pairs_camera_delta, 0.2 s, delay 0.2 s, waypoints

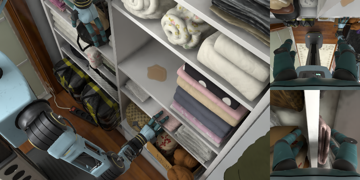R 136 145 1383, 73 -59 35, -1 -51 -86, 72, tips 19 -43 131, 19 45 131, -19 45 131, -19 -43 131. L -169 -216 1047, 0 51 86, 69 62 -37, 112, tips 19 66 131, 19 -66 131, -19 -66 131, -19 66 131. Camera 1257, -1 -51 -86

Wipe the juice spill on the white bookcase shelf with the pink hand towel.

R: position x=-22 y=+15 z=-9 rotation rx=+0.1 ry=-0.2 rz=-0.6 grip=-4 thumb thumb_x=+0 thumb_y=+0 thumb_z=+0 index index_x=+0 index_y=-5 index_z=+0 middle middle_x=+0 middle_y=-4 middle_z=+0 ring ring_x=+0 ring_y=+0 ring_z=+0 | L: position x=+0 y=+0 z=+0 rotation rx=+0.0 ry=+0.1 rz=+0.0
